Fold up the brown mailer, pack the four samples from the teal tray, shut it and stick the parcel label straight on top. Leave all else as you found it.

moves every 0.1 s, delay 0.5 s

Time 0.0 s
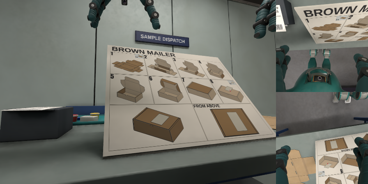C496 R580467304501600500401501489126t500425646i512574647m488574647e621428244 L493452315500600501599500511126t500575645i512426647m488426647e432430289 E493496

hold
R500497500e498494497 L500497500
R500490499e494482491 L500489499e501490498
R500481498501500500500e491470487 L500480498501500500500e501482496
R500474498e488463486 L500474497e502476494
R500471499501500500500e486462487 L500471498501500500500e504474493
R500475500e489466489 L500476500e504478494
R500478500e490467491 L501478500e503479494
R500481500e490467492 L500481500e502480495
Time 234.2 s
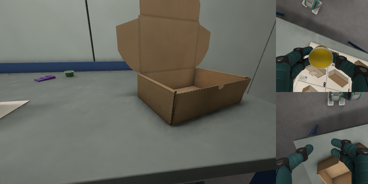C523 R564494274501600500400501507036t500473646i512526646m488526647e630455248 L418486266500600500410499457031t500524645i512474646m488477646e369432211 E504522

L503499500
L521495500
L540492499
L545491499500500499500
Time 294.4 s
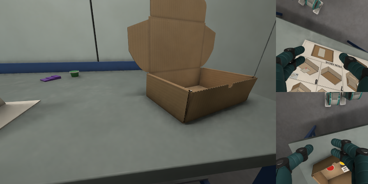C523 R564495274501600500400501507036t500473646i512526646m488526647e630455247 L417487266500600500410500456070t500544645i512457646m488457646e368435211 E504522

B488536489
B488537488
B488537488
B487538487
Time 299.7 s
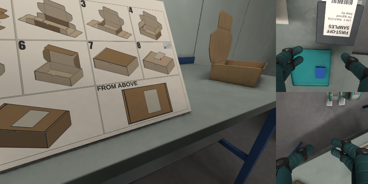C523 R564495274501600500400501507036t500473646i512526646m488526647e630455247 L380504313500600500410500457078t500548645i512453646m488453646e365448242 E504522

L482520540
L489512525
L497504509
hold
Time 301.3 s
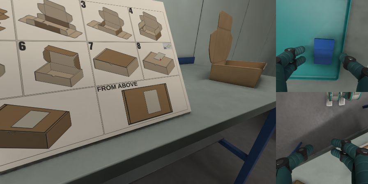C523 R564495274501600500400501507036t500473646i512526646m488526647e630455247 L366528345500600500410500457065t500542646i512459646m488459646e378469272 E504522

Lm500499501
Lt500492500i500508501m500508501
L500507500t500488500i500512501m500512501
Lt500488500
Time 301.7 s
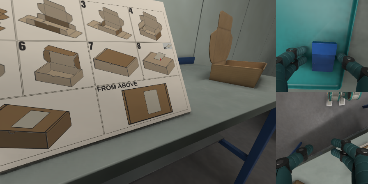C523 R564495274501600500400501507036t500473646i512526646m488526647e630455247 L366534346500600500410500457061t500540645i512462646m488462646e378471272 E504522

Lt500496500i500503500m500504500
Lt500494499i500504499m500504499
Lt500489497i500508498m500507498
L498508499t500487497i500511498m500511498
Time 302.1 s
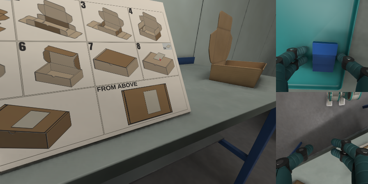C523 R564495274501600500400501507036t500473646i512526646m488526647e630455247 L366534346501600501410501457053t500535646i512465647m488465647e378471272 E504522

hold
L499503499t500487497i500511498
L499496499
L499483499
L500466500
L501458500
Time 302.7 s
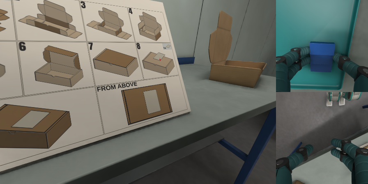C523 R564495274501600500400501507036t500473646i512526646m488526647e630455248 L366534346500600501410501457043t500530645i512470646m488470646e378471273 E504522

L501456499e501479499
L503460491e495478491
L509464480
L514469468
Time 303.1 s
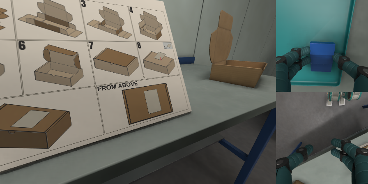C523 R564495274501600500400501507036t500473646i512526646m488526647e630455247 L366524345500600500410500457043t500530645i512470646m488470646e378468272 E504522

L518479459
L520485455500500500500
L521488454
L522488455
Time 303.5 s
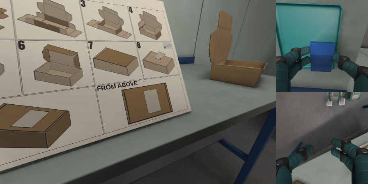C523 R564495274501600500400501507036t500473646i512526646m488526647e630455247 L368509341500600500410500457043t500530645i512470646m488470646e375459267 E504522

L522488455
L522487456
L524488456
L527489457
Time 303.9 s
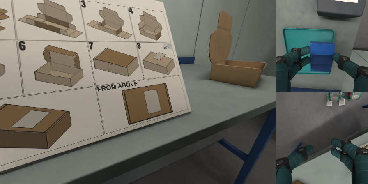C523 R564495274501600500400501507036t500473646i512526646m488526647e630455247 L376501322499600501410499457043t500530645i512470646m488470646e367451249 E504522

L529489458e502487467
L530489459e503491470
L532489461
L533489462
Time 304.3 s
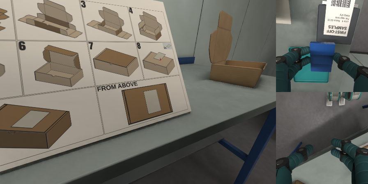C523 R564495274501600500400501507036t500473646i512526646m488526647e630455247 L386496303499600501410499456043t500530645i512470646m488470646e365442232 E504522

L534490464
L535491464
L535491464
L527493472
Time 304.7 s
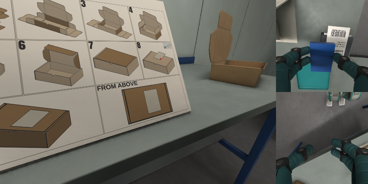C523 R564494274501600500400501507036t500473646i512526646m488526647e630455248 L399491285499600500410499456043t500530645i512470646m488470646e366436218 E504522

L513496487
hold
L500500501
hold
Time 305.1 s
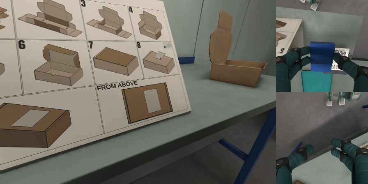C523 R564494274501600500400501507036t500473646i512526646m488526647e630455248 L413487269499600500410499456043t500530645i512470646m488470646e368434211 E504522

hold
B500499501
B500497501
B501495502
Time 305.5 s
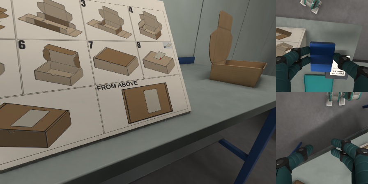C523 R564494274501600500400501507036t500473646i512526646m488526647e630455247 L417486265500600500410500456043t500530645i512470646m488470646e368434210 E504522

B501494503
B501493503
B501491504
B501490505
B501488505
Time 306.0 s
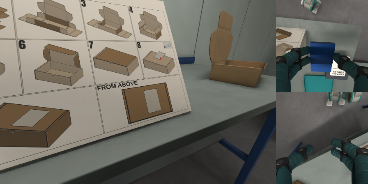C523 R564494274501600500400501507036t500473646i512526646m488526647e631455248 L417486265500600500410500456043t500530645i512470646m488470646e368434210 E504522

B501487505
B501486506
B501484507
B502483508
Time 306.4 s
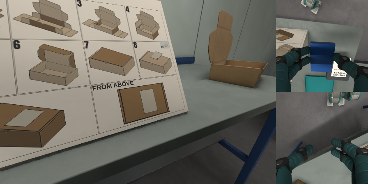C523 R564494274501600500400501507036t500473646i512526646m488526647e631455248 L417486265500600500410500456043t500530645i512470646m488470646e369434210 E504522

B502482509
B502480509
B502479509
B502477510
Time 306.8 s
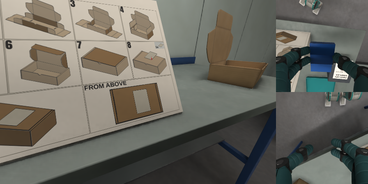C523 R564494274501600500400501507036t500473646i512526646m488526647e631455248 L417486265500600500410500456043t500530645i512470646m488470646e369434209 E504522

B502476511
B503475511
B503474512
B503473512
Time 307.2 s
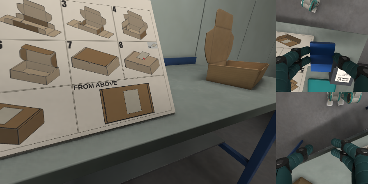C523 R564494274501600500400501507036t500473646i512526646m488526647e631455248 L417486265500600500410500456043t500530645i512470646m488470646e369434209 E504522

B503472513
B503471513
B503470514
B503469514
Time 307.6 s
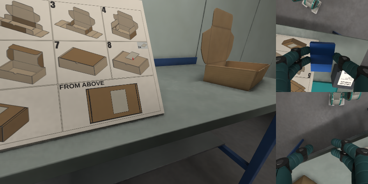C523 R564494274501600500400501507036t500473646i512526646m488526647e631455248 L417486265500600500410500456043t500530645i512470646m488470646e369434209 E504522

B503468514
B504467515
B504465516
B504465516
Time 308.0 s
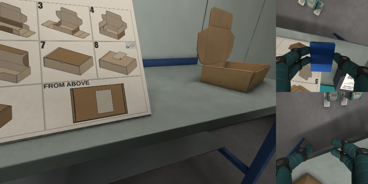C523 R564494274501600500400501507036t500473646i512526646m488526647e631455248 L417486265500600500410500456043t500530645i512470646m488470646e370434209 E504522

B504464516
B504464516
B504463517
B504462517
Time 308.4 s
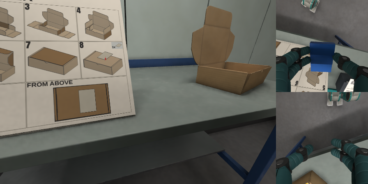C523 R564494274501600500400501507036t500473646i512526646m488526647e630455248 L417486265500600500410500456043t500530645i512470646m488470646e368434210 E504522

B504462517
B504461517
B504460518
B504460518
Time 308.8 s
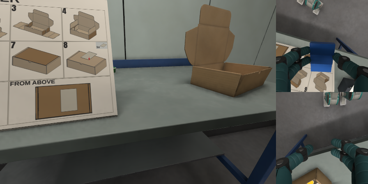C523 R564494274501600500400501507036t500473646i512526646m488526647e632455249 L417486265500600500410500456043t500530645i512470646m488470646e370434209 E504522

B504461518
B504460518
B505460518
B505459519
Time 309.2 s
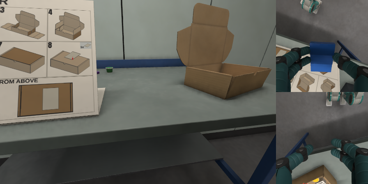C523 R564494274501600500400501507036t500473646i512526646m488526647e632455249 L417486265500600500410500456043t500530645i512470646m488470646e370434209 E504522

B504459518
B504458518
B505458519
B505459519
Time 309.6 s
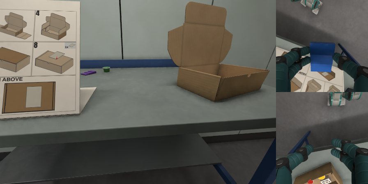C523 R564494274501600500400501507036t500473646i512526646m488526647e632455249 L417486265500600500410500456043t500530645i512470646m488470646e370434209 E504522

B504459519
B504459518
B505459518
B505460518
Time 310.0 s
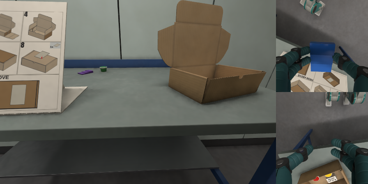C523 R564494274501600500400501507036t500473646i512526646m488526647e630455248 L417486265500600500410500456043t500530645i512470646m488470646e368434210 E504522

B504460519
B504460518
B504460518
B504460518
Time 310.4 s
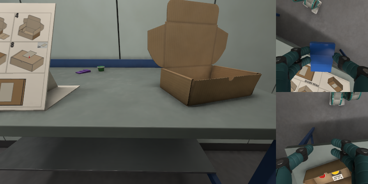C523 R564494274501600500400501507036t500473646i512526646m488526647e630455248 L417486265500600500410500456043t500530645i512470646m488470646e368434210 E504522

B505460518
Lm500511497 B505461517
B504462517
B504463517
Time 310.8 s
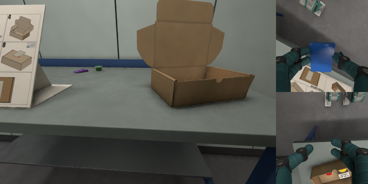C523 R564494274501600500400501507036t500473646i512526646m488526647e632455249 L417486265500600500410500456043t500530645i512470646m488470646e370434209 E504522

B504464516
B504464516
B503465516
B503465516
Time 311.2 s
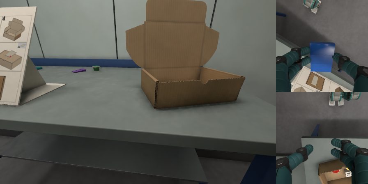C523 R564494274501600500400501507036t500473646i512526646m488526647e632455248 L417486265500600500410500456043t500530645i512470646m488470646e370434209 E504522

B504466515
B504467515
B503469514
B503470514
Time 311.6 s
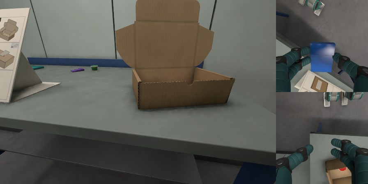C523 R564494274501600500400501507036t500473646i512526646m488526647e632455248 L417486265500600500410500456043t500530645i512470646m488470646e370434209 E504522

B503470513
B503471513
B503472512
B503474512
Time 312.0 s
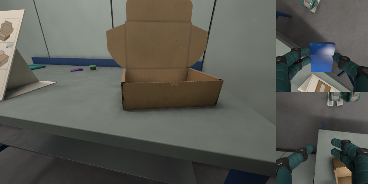C523 R564494274501600500400501507036t500473646i512526646m488526647e631455248 L417486265500600500410500456043t500530645i512470646m488470646e369434209 E504522

B503475511
B502476511
B502477511
B502478510
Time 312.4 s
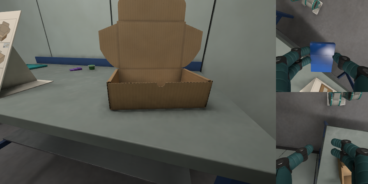C523 R564494274501600500400501507036t500473646i512526646m488526647e630455248 L417486265500600500410500456043t500530645i512470646m488470646e368434210 E504522

B502479509
B502481508
B502483508
B502484508
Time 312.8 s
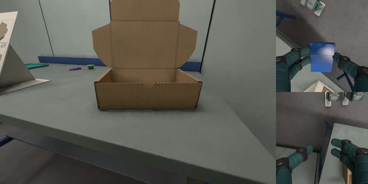C523 R564494274501600500400501507036t500473646i512526646m488526647e631455248 L417486265500600500410500456043t500530645i512470646m488470646e369434209 E504522

B501485507
B501486506
B501488505
B501489505
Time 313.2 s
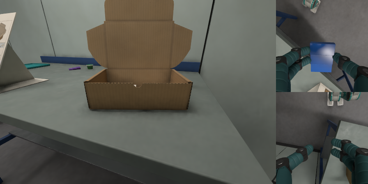C523 R564494274501600500400501507036t500473646i512526646m488526647e631455248 L417486265500600500410500456043t500530645i512470646m488470646e369434209 E504522

B501491504
B501492504
B501494503
B501495502
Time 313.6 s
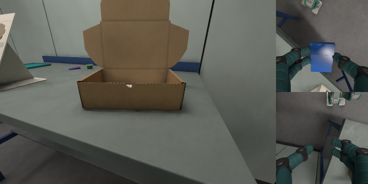C523 R564494274501600500400501507036t500473646i512526646m488526647e630455248 L417486265500600500410500456043t500530645i512470646m488470646e368434210 E504522

B500497501
B500498501
hold
hold
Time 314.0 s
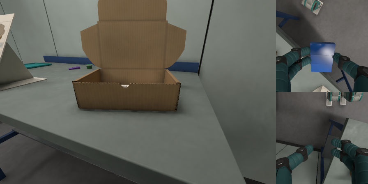C523 R564494274501600500400501507036t500473646i512526646m488526647e630455248 L417486265500600500410500456043t500530645i512470646m488470646e368434210 E504522

hold
L517504513500503500500
L535508527500506500500
L542510534500507499500
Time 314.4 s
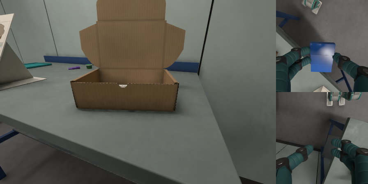C523 R564494274501600500400501507036t500473646i512526646m488526647e630455248 L417486265500600500410500456043t500530645i512470646m488470646e368434210 E504522

L542510533500506499500i500509499m500509498
L541510531500506500500
L541510531500507500500e526526572
L542510532501507499500
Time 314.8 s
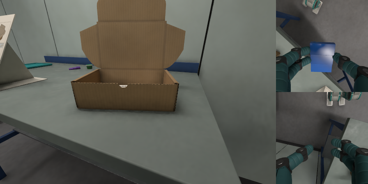C523 R564494274501600500400501507036t500473646i512526646m488526647e630455248 L424488271500600500408499460043t500530645i512470646m488471646e366438226 E504522

L542509532501507499500
L540510531500507500500
L540510531500507500500e537505537
L541510531501507500500e536501531
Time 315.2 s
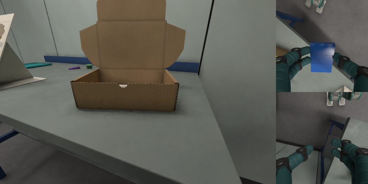C523 R564494274501600500400501507036t500473646i512526646m488526647e630455248 L441492285500600499405499470043t500530645i512470647m488470646e373452262 E504522

L541509532501507499500e540504529
L541510532501507499500
L541510532501507499500
L540509532501507499500
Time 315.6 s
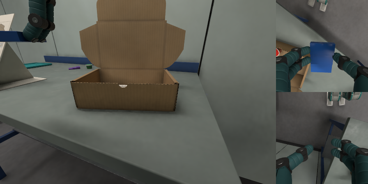C523 R564494274502600500400501507036t500473646i512526646m488526647e630455248 L459496299499600499402499480043t500530645i512470647m488470646e390457283 E504522

L540509532501507499500
L540510532501507500500
L540511532501507500500
L538514531501507499500
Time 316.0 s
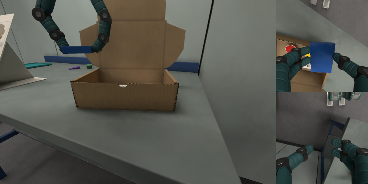C523 R564494274501600500400501507036t500473646i512526646m488526647e630455248 L477500313500600499401499490043t500530645i512470647m488470646e408460294 E504522

L534519530501506499500
L524527524501504499500
L514534518
L505537513501501499500
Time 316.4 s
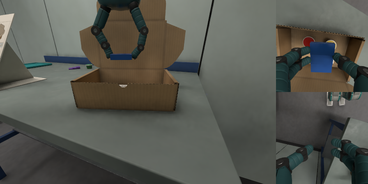C523 R564494274501600500400501507036t500473646i512526646m488526647e630455248 L495505326499600499400499500043t500530645i512470647m488470646e428463300 E504522

L501537509e503516499
L500533505e500513499
L500528502
L499523500
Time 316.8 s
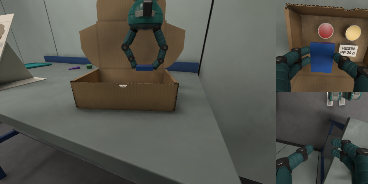C523 R564494274501600500400501507036t500473646i512526646m488526647e630455248 L506516337500600500400500506043t500530645i512470647m488470646e442468302 E504522

L500516500t500490498i500508499m500507499
L500509499t500497500i500503500m500502500
Lt500501500i500499500m500499500
Lt500502500i500497500m500498500
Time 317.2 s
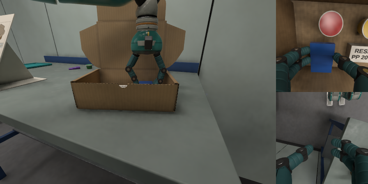C523 R564495274501600500400501507036t500473646i512526646m488526647e630455248 L507531340500600500400500507043t500530645i512470647m488470646e443474301 E504522

Lt500503500i500496500m500497500
Lt500505500i500495500m500496500
Lm500495500
Lt500505501i500495501
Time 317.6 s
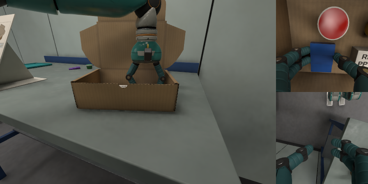C523 R564495274501600500400501507036t500473646i512526646m488526647e630455248 L507534340500600501400500507044t500531645i512470647m488469646e443476301 E504522

L499504500t500505501i500495501m500495500
Lt500506501i500494501
hold
Lt500507501i500493501
L499501500t500507501
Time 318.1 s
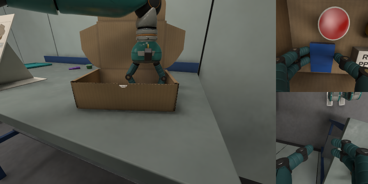C523 R564495274501600500400501507036t500473646i512526646m488526647e630455248 L507534340500600501400500507048t500533644i512468646m488467646e443476301 E504522

L499485499i500494502m500497501
L499465498t500505501i500495502m500499501
L499452498t500499500i500501500m500501500
R498500503500502501500 L497453498499498499500t500497500i500503499m500502500
R491498520498511509500 L484458498497492494500i500504499
R484496534495518515500 L472465498495486490500t500498500e460488497
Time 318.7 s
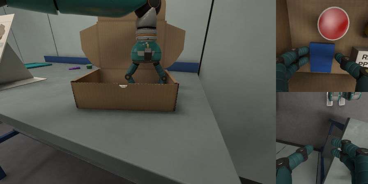C523 R564495274501600500400501507036t500473646i512526646m488526647e630455248 L506533339500600500400500507058t500538645i512463647m488463646e442475301 E504522

R487497526496514511500 L477480499496489492500
R495499510
R501500501501501501500 L501500499
hold
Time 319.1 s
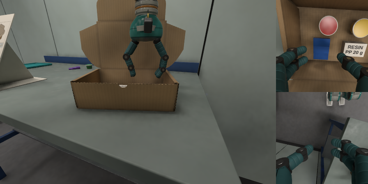C523 R562494278496600500401496513036t500473646i512526646m488526647e630456249 L504512338504600499400504502057t500538646i512463647m488464646e438467302 E504522

hold
R499501500
hold
R500500499
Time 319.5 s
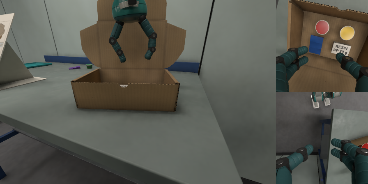C523 R559493285486599497404487526036t500473646i512526646m488526647e629458251 L498507338512599496401511492056t500537646i512464647m488464646e430465301 E504522

R499500499 L500501500
L499501500
hold
hold
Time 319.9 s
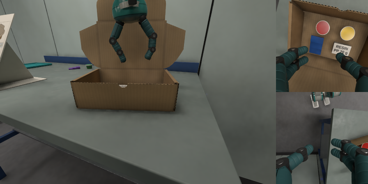C523 R559493285486599498404487526036t500473646i512526646m488526647e629458250 L498507338511599496401511492056t500537646i512464647m488464646e430465301 E504522

hold
R491498519497510509500t500499500 L478492499496489492500
R482496539495521517500 L457485497493478484500t500496500i500504500m500504500
R477495547494525520500 L446483497492474480500t500495500i500505500m500505500
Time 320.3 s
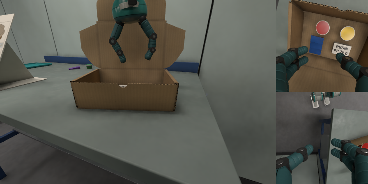C523 R559493284486599498404487526036t500473646i512526646m488526647e629458251 L498507338511599496401511492056t500537646i512464647m488464646e430465301 E504522

R477495546495526521500 L446482496492474480500t500495500i500505500m500505500
R478496545495526521500 L448481496491474480500t500493499i500505499m500505499e437505465
R479495545495525521500 L450482496491474480500t500497500i500504500m500503500
R479495546493525521500 L450482498490474480500t500495499i500504499m500503500
